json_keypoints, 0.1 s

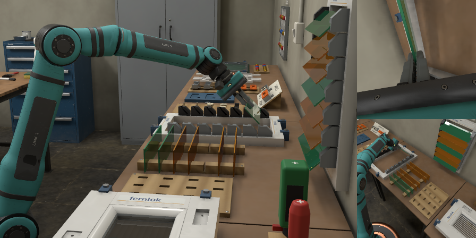R 891 194 106, 64 -27 -71, -68 22 -70, 4. Base. Camera 393 -1343 483, 14 96 -26, 99 -15 -1
{"arm": {"points": [813.2, 226.9, 191.5, 898.6, 191.6, 114.0, 882.5, 196.7, 97.6]}, "base": [0.0, 0.0, 0.000]}

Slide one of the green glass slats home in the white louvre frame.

{"arm": {"points": [816.4, 222.9, 186.2, 902.0, 189.8, 108.2, 888.3, 194.1, 94.0]}, "base": [-0.1, -0.1, 0.000]}
